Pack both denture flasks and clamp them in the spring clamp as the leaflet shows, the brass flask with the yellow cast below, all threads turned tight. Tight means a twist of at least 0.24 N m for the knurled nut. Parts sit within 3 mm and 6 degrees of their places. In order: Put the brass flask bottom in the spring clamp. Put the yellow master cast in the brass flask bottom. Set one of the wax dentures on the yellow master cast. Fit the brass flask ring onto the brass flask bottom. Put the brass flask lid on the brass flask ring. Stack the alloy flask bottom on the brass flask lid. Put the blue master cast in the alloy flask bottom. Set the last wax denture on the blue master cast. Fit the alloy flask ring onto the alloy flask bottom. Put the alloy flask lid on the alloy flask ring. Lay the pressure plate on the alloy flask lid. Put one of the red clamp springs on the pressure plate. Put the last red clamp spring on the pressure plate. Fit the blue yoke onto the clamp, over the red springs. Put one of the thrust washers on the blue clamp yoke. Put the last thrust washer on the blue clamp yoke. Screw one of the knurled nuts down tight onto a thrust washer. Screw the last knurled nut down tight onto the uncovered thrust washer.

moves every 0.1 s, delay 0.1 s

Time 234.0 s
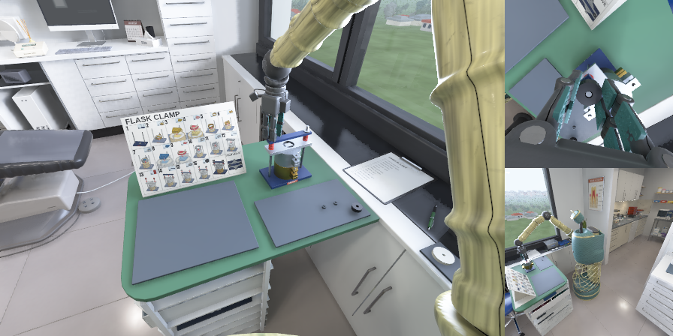C540 R518604426499600500571501570031e545482329 E495540

hold
hold
hold
R500501500500494500513e498500500
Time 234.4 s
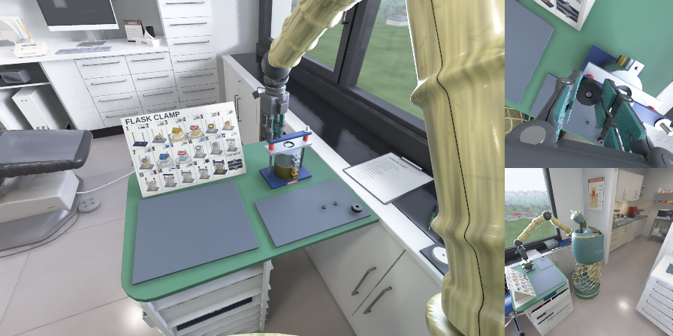C540 R518604426499600500582500557031e543482329 E495540

R500501500500486500500e497500500
R500501500500470500500
R499500500500456500500
R500499500500450500500e535506507
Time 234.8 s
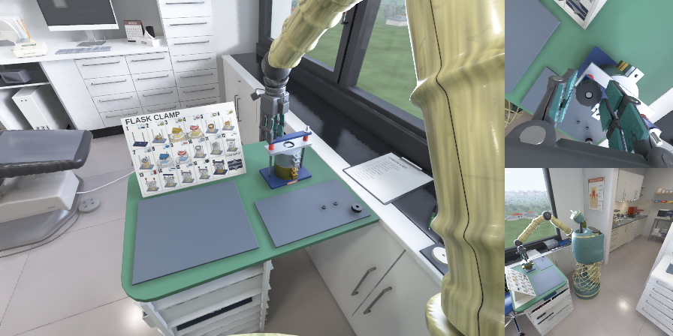C540 R518605426499600500559500580044e548482330 E495540

R500499500500449500500
R500500500500449500500e537509508
R499500500500449500500
R500500499500449501500e535513509
